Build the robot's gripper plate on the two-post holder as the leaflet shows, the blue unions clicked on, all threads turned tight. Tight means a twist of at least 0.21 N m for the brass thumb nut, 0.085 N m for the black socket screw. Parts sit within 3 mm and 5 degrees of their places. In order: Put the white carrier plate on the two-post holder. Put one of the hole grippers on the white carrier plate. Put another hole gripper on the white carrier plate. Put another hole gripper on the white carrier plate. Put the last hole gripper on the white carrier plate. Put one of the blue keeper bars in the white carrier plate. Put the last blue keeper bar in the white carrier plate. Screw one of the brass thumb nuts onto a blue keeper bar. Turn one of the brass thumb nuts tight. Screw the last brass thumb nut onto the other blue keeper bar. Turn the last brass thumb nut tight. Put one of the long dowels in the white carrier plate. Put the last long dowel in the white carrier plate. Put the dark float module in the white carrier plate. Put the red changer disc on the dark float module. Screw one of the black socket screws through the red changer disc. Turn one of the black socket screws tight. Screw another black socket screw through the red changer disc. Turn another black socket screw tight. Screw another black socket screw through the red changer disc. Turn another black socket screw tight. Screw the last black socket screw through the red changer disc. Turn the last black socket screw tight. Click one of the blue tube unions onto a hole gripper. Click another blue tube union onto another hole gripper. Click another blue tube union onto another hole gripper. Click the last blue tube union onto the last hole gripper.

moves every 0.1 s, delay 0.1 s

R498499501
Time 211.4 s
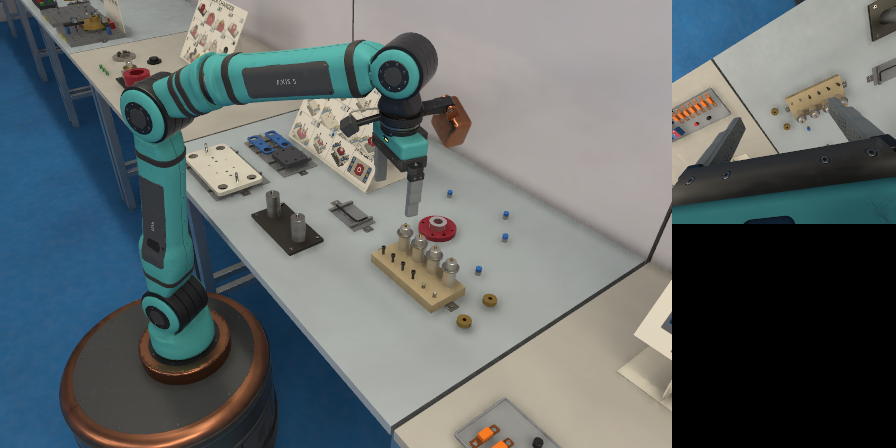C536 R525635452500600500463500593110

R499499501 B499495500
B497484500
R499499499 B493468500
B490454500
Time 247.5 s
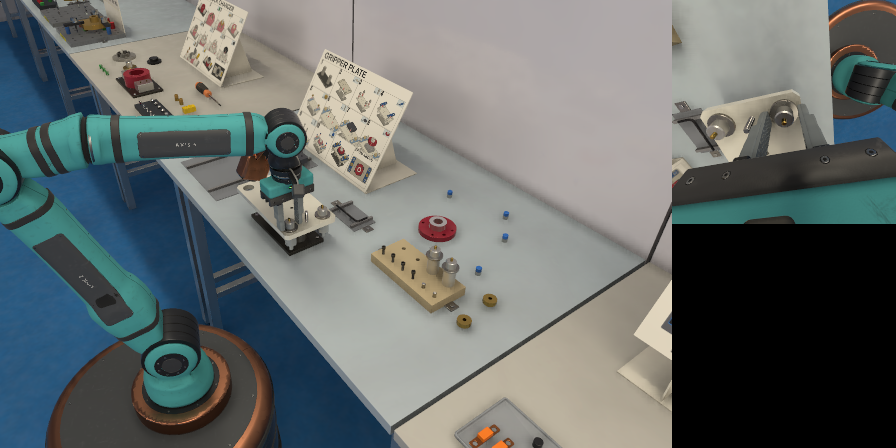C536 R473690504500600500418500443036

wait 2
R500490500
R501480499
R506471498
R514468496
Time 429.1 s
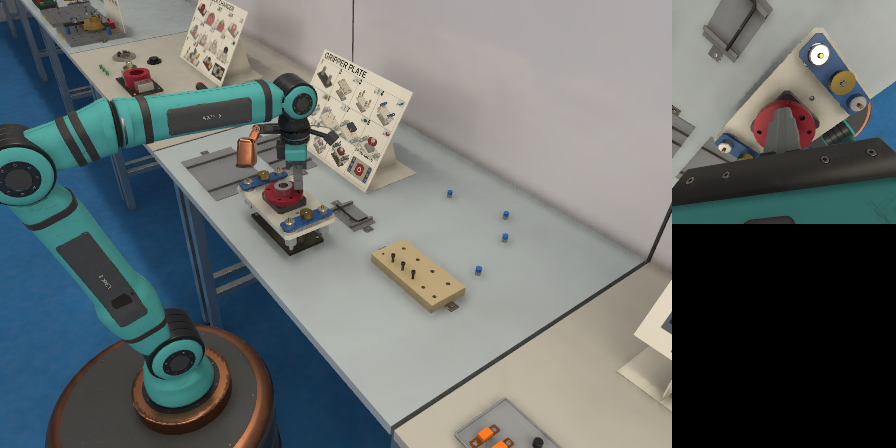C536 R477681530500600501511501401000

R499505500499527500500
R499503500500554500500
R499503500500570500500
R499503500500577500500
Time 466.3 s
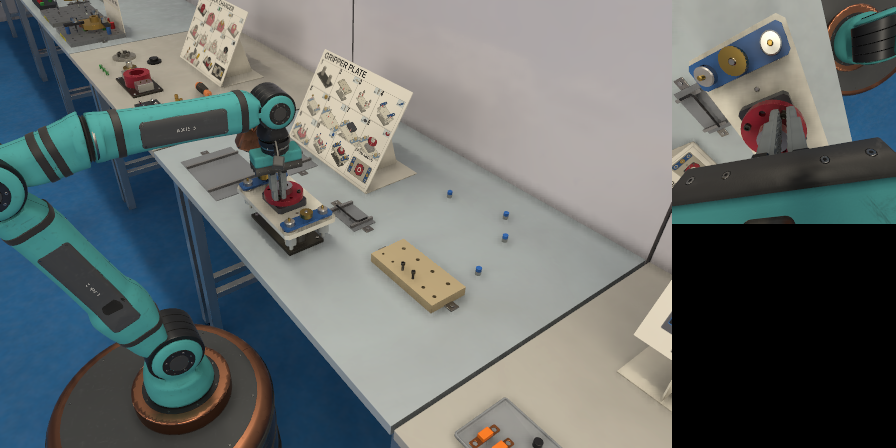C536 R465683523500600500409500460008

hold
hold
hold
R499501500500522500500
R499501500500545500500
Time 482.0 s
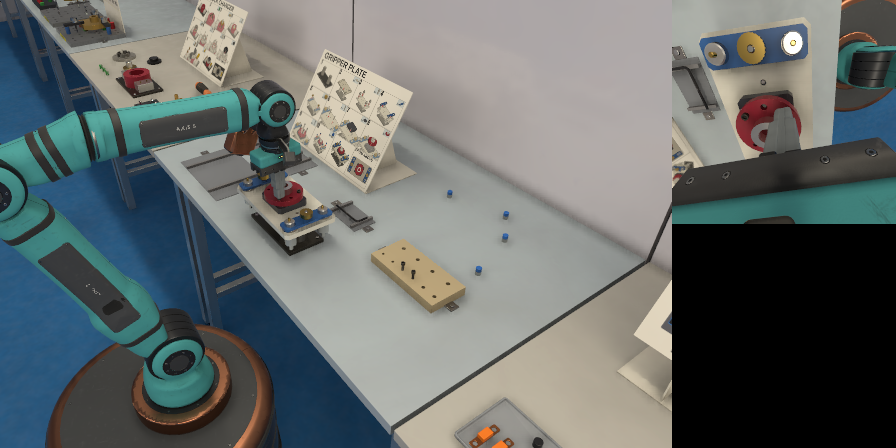C536 R466682523501600500412500453000

R498503500501580501500
R498503500500580500500
R498503500500580500500
R498503500500580500500
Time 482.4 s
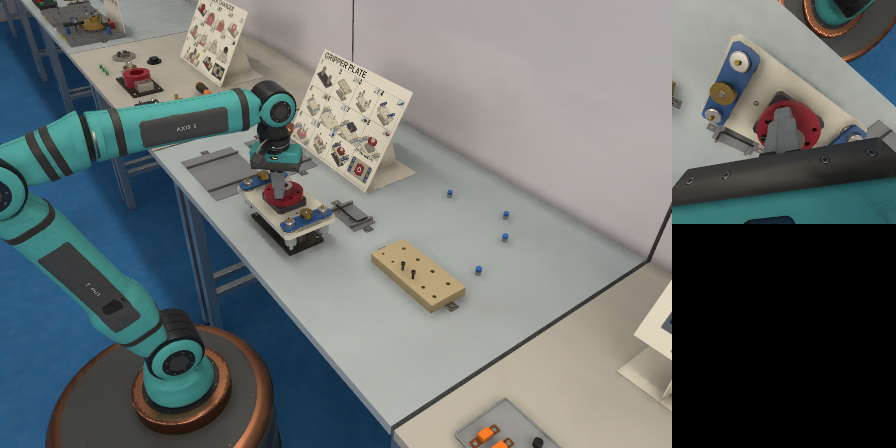C536 R466682523500600500403500524000

R498503501500580500500
R499503500500580500500
R499503500500580500500
R498504500500580500500
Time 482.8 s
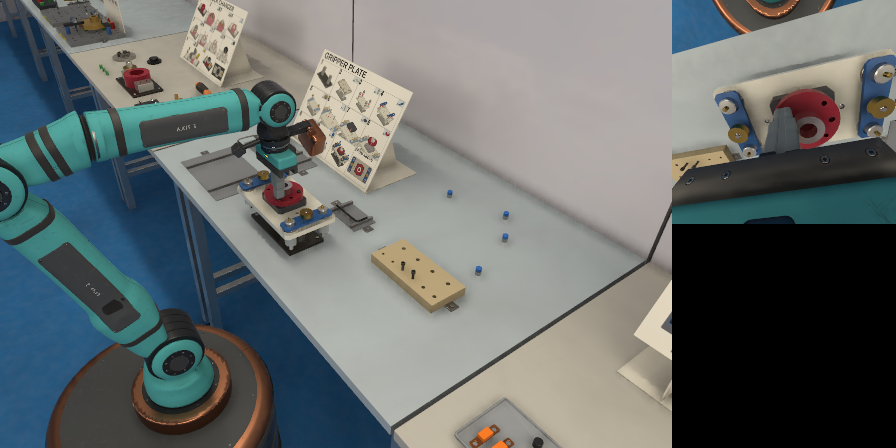C536 R465682523500600500452500588000

R498504500500580500500
R498504501500580500500
R498504501500580500500
R498504501500580500500
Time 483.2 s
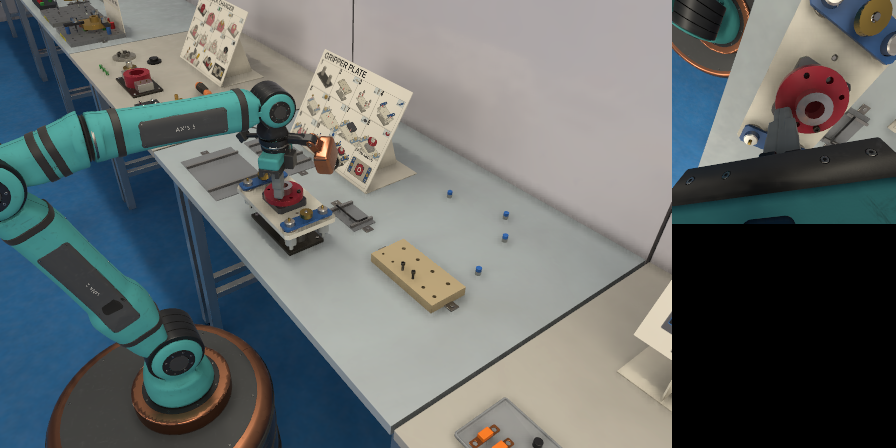C536 R466682523500600501542499591000

R498504501500580501500
R498504501500580501500
R498504501500580501500
R498504501500580501500
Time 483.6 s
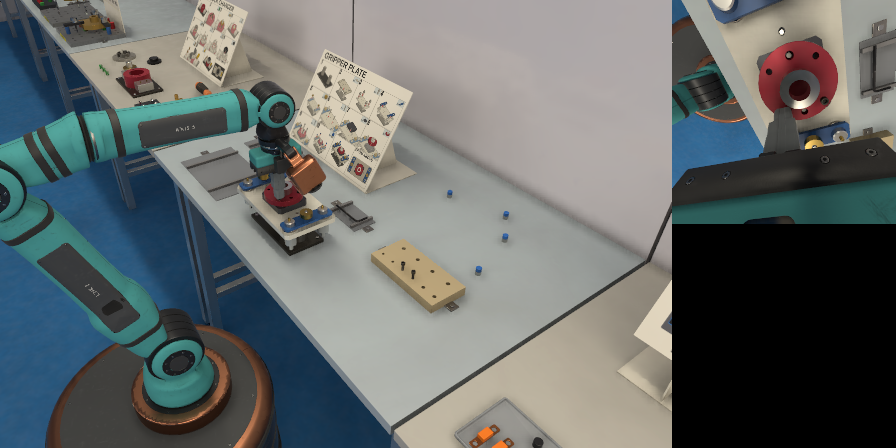C536 R466682523501600500596499530000

R498504501500580501500
R498504501500580501500
R498504501500577501500
R498504501500557501500
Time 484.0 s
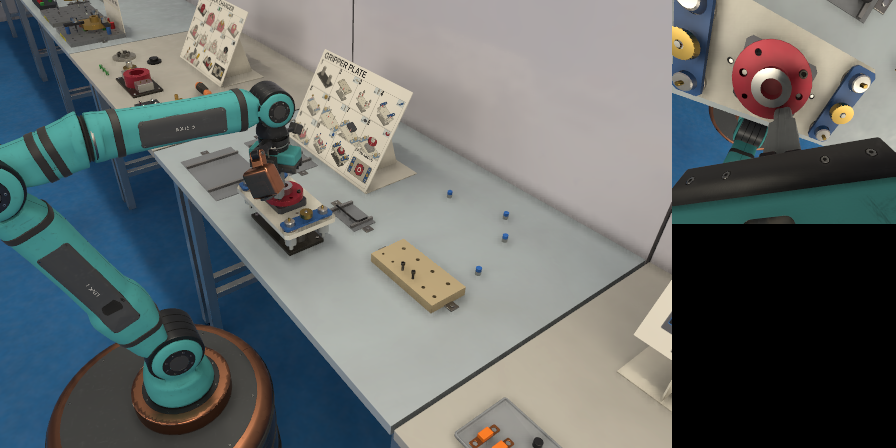C536 R465682523501600500586499450000

R498504501501535501500
hold
hold
hold
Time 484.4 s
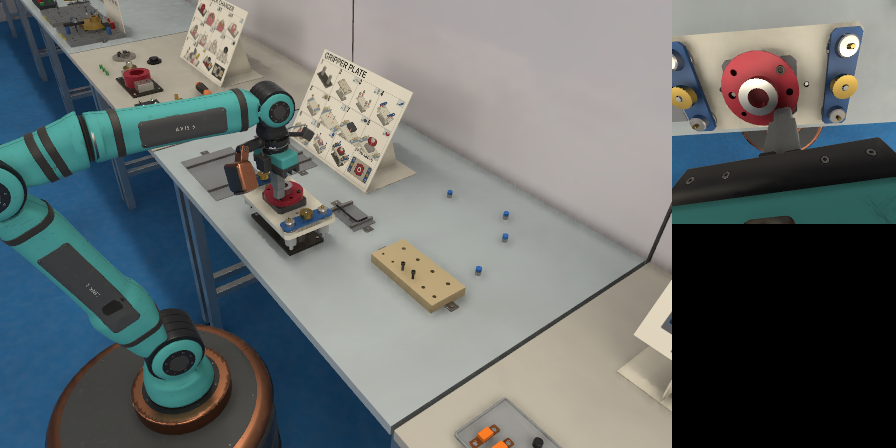C536 R465682523501600500568499427000

hold
R499500501
R499496501500496501500
R499496501500477500500
R499496501500455500500
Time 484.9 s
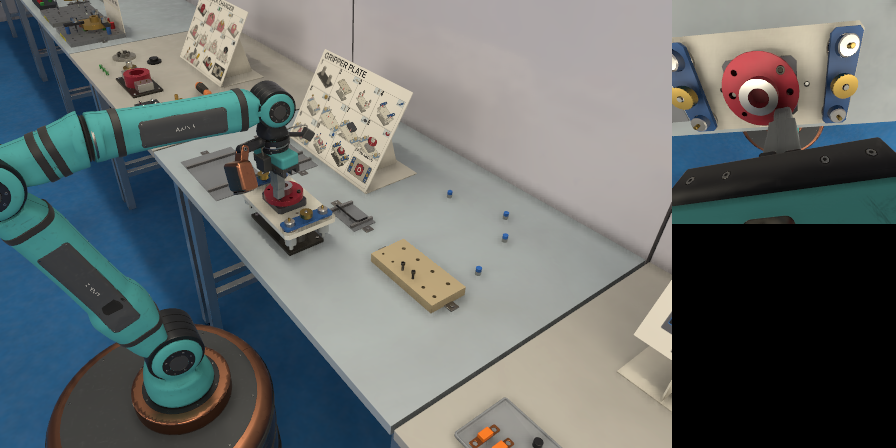C536 R465682523500600500571500430000

R499497500500436500500
R499498500500427500500
R499499500500423500500
R499499500500422500500
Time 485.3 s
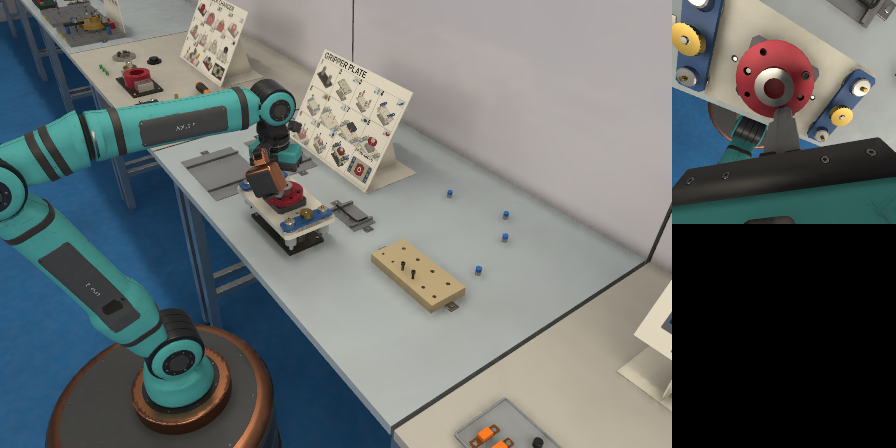C536 R465681523500600500600500492000

R499499499500421500500
R499499499500421499500
R499499499500421499500
R499499500500421499500
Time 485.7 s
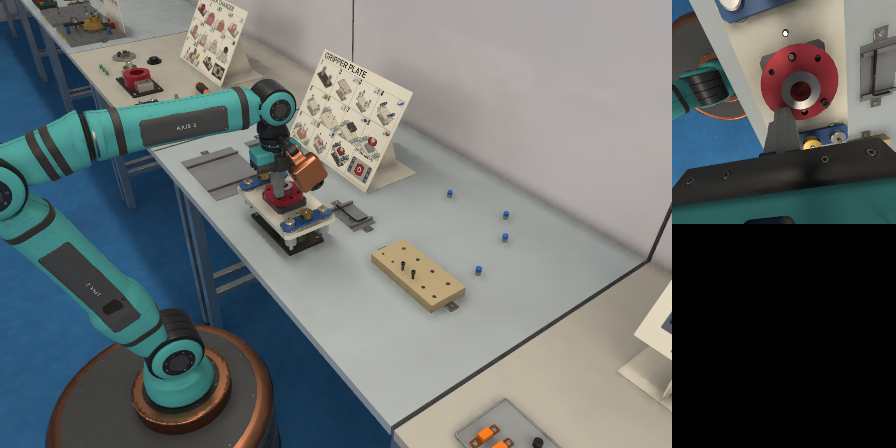C536 R465681523500600500573500569000

R499499500500421500500
R499499500500421500500
R499499500500421500500
R499499500501421500500
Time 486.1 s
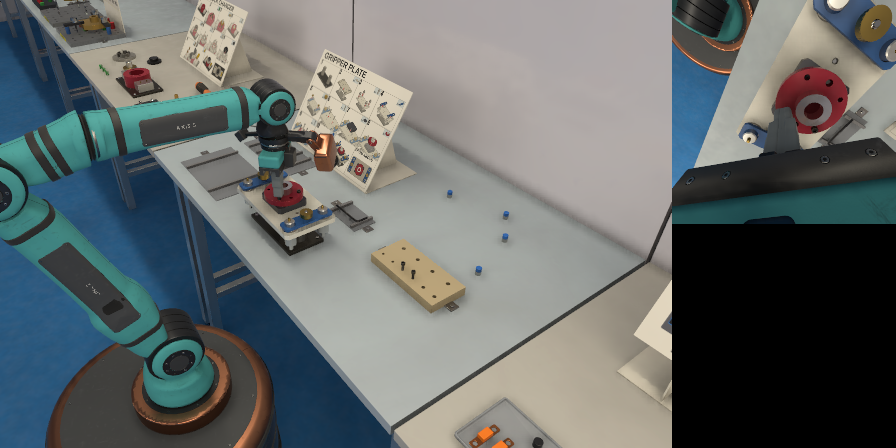C536 R465681523500600499498501600000

R499499499501421500500
R500499499500421500500
R500499499500421500500
R500500500500421500500
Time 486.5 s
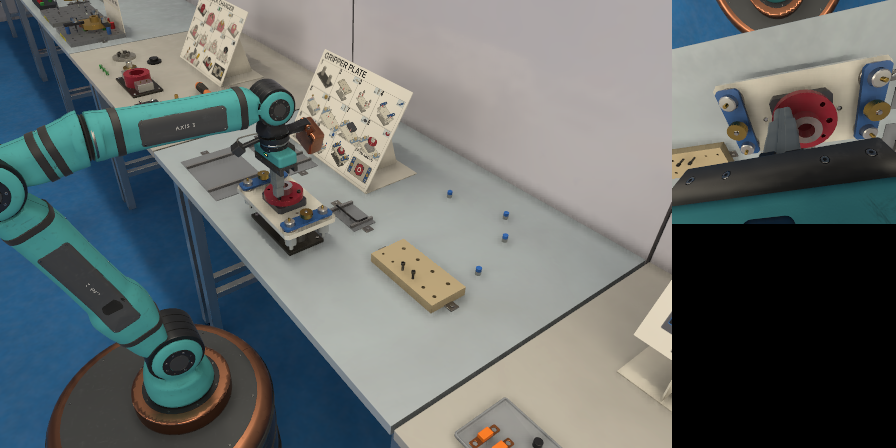C536 R465681523500600500424500566000

R499500500500422500500
R499500500500422500500
R499499500500422500500
R500499500500421501500
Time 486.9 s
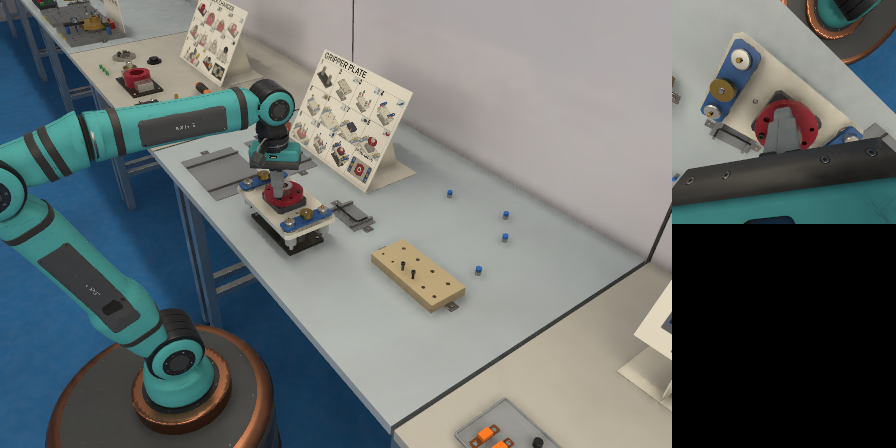C536 R465681523501600500401501489000

R500499500500421501500
R500499500500421501500
R499499499500421500500
R499499499500421500500
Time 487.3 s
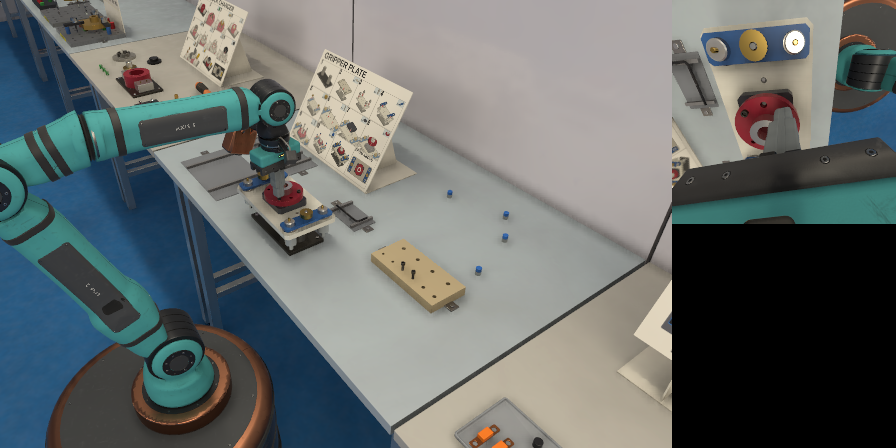C536 R465681523500600500442500419000

R499499499500421500500
R499500500499425500500
R500503500499444500500
R499505500499471500500
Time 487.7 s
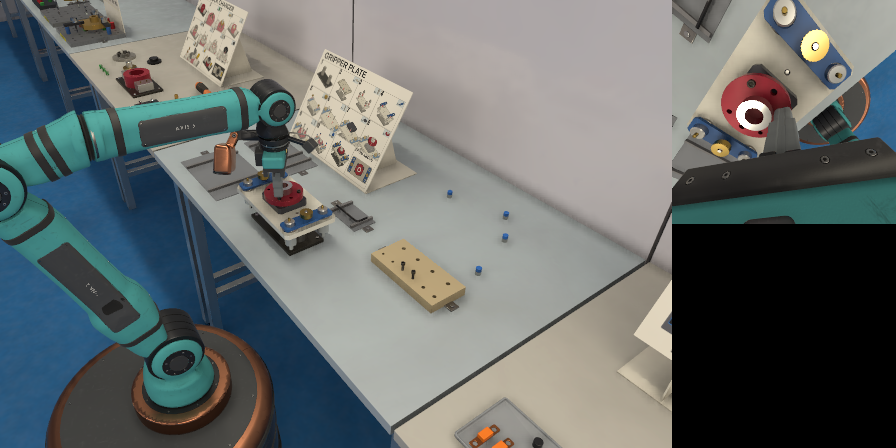C536 R465681523500600500516500401000

R499505500500509500500
R499503500500541500500
R499503500500563500500
R499503500500574500500
